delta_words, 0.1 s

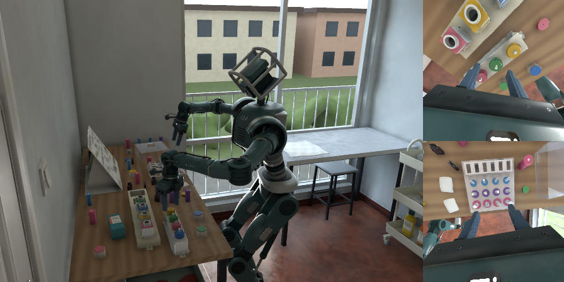R -202 653 1933, -26 96 1, -42 -13 90, 62. L -164 717 1292, -2 100 -1, 61 2 79, 58. Base. Camera 853, 0 32 95, 100 -1 0

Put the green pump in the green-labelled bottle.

R right 0 tipaway 0 L right 10 up 1 near 1 cw 4 tipright 1 B500500500
